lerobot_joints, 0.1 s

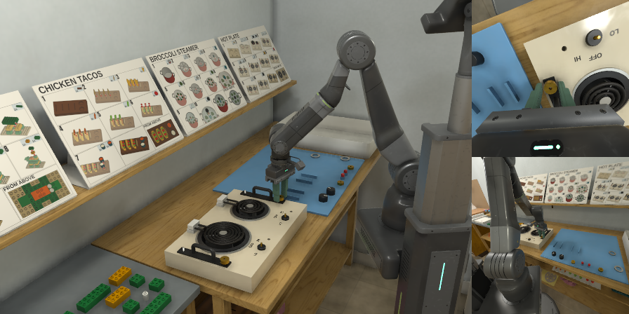R joints -81 34 102 0 44 -144, 189 396 83, 0 0 -100, -71 71 0, 33. Torso joints 454. Base. Camera -1192 588 830, 92 -3 -39, -4 -100 -3
{"j1.pos": -80.9, "j2.pos": 33.5, "j3.pos": 102.4, "j4.pos": -0.1, "j5.pos": 44.0, "j6.pos": -144.1, "grip.pos": 30, "t1.pos": 453.6, "forward.pos": 0.0, "left.pos": 0.0, "turn_left.pos": 0.0}

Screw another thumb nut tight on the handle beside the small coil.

{"j1.pos": -80.9, "j2.pos": 33.5, "j3.pos": 102.4, "j4.pos": -0.1, "j5.pos": 43.9, "j6.pos": -148.6, "grip.pos": 0, "t1.pos": 453.6, "forward.pos": 0.0, "left.pos": 0.0, "turn_left.pos": 0.0}
